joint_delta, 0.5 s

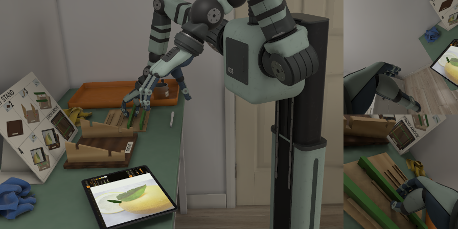R joints 138 54 -39 108 -23 20 -45, 358 -528 28, 1 1 -100, 93 -36 0, 23, tips 13 23 104, 18 58 105, 4 59 105, -10 59 102. L joints 162 -16 -49 113 -51 -20 -2, 467 310 380, 0 0 -100, -100 0 0, 81, tips 13 10 103, 18 -89 104, 3 -89 105, -11 -90 102. Torso joints 751. Base. Camera 734 1133 688, -30 -88 -37, -94 34 -6

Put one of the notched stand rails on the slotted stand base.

R501500500500500500500494t500502500i500495500m500494500r499495500 B500500500
